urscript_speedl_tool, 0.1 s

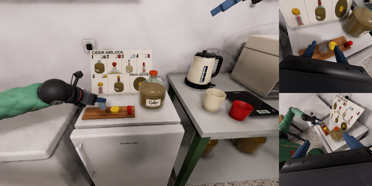R 254 -19 453, -78 60 18, 29 9 95, 110. L -206 345 472, 38 63 68, 88 0 -48, 60. Base. Camera 457, 0 55 83, 100 0 0

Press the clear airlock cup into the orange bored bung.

speedl(in_tool([0.000, 0.000, 0.000, 0.00, 0.00, 0.00]), a=5) # right
rq_move(0) # right
speedl(in_tool([-0.038, 0.000, 0.092, 0.11, -0.06, 0.00]), a=5) # left
rq_move(116) # left
set_base([0.000, 0.000, 0.00])
